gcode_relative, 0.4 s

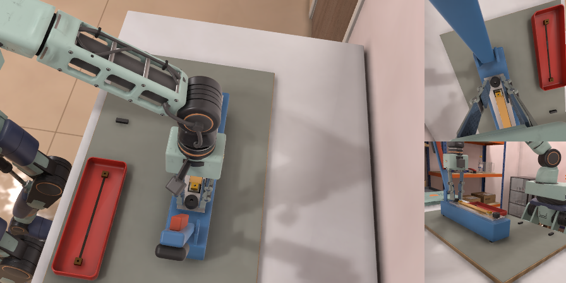R 593 -129 131, 0 -1 -100, -100 -1 0, 31. Base. Camera 635 -595 988, -2 58 -82, 99 14 7

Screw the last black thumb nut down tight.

G91 G1 X0.3 Y-0.4 Z-2.9 A0.1 B0.5 C46.0 S30.8
